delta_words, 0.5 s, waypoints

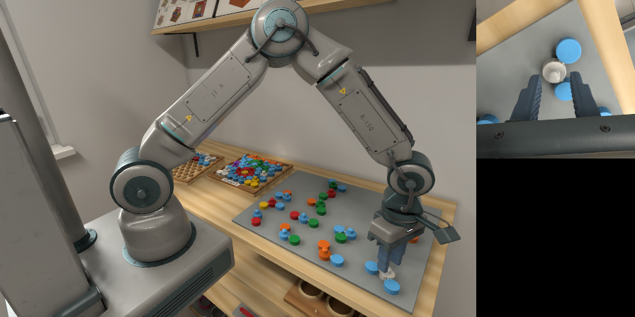R 297 468 418, -1 100 0, -91 -1 -42, 32. Base. Camera 524, -4 41 91, 100 9 0

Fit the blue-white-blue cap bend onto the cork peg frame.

R right 1 down 20 away 1 close 32 B500500500
